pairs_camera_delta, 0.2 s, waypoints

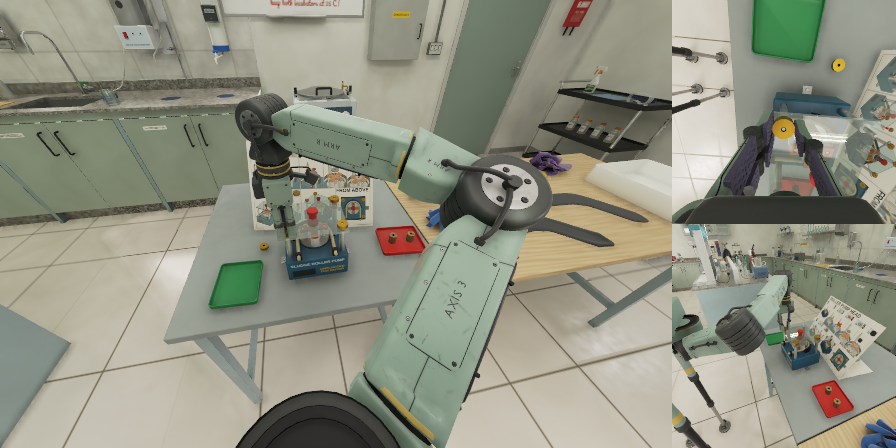R -120 9 536, 0 76 65, -26 -62 74, 25. Base. Camera 1311, 0 -76 -65

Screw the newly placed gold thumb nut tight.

position x=+0 y=+0 z=+0 rotation rx=+0.0 ry=+13.7 rz=+11.6 grip=-10 | base forward=+0 left=+1 turn_left=+0.0
